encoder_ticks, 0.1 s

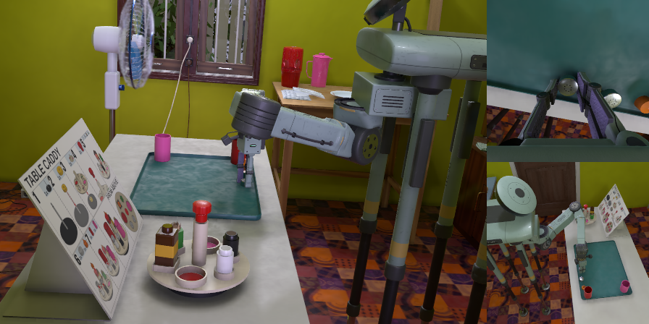R joints -40 106 85 138 75 82 -111, 499 -162 823, 0 0 -100, 24 -97 0, 33. Torso joints 592. Base. Camera 606 1415 1401, -6 -95 -31, -100 4 7
1589,3252,3011,3620,2906,2980,783,33,592,0,0,2048

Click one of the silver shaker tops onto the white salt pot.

1585,3260,2988,3616,2883,2990,788,0,592,0,0,2048
